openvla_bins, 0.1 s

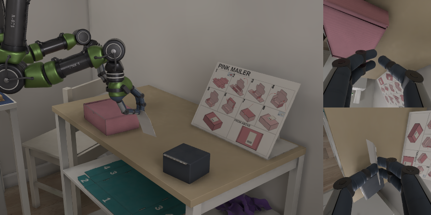R -83 9 1392, 51 64 57, 59 -74 31, 0, tips 0 -5 144, 12 6 147, -12 7 146. L -232 -126 1824, 37 93 -2, 65 -24 72, 3, tips 0 11 145, 12 -9 146, -12 -9 147. Base. Camera 1481, 0 -94 -35

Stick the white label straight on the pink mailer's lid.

119 124 139 122 136 118 1 128 128 128 128 128 128 128 128 128 128 128 128 128 128 128 7 128 128 128 128 128 128 128 128 128 128 128 128
